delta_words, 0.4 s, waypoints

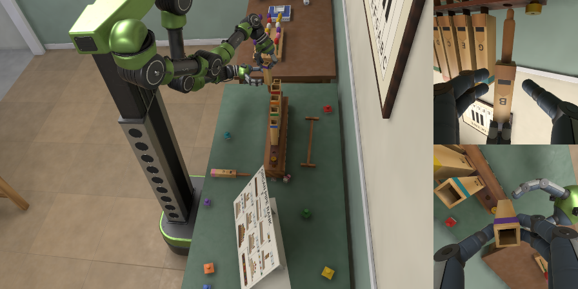R 81 1169 1479, 2 100 4, -83 0 55, 24, tips 0 -19 143, 12 22 146, -12 21 146. L 59 1264 1502, 80 2 -59, 59 -5 80, 45, tips 0 32 145, 12 -31 146, -12 -31 147. Base. Camera 1481, -11 76 64, 99 14 0

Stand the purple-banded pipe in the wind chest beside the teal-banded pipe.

R right 1 down 1 near 8 ccw 8 tipleft 1 close 15t500527487i500476491m500476491 L left 51 down 32 near 36 tipaway 10 cw 15 tipleft 1t500500500i500500500m500500500 B500500500
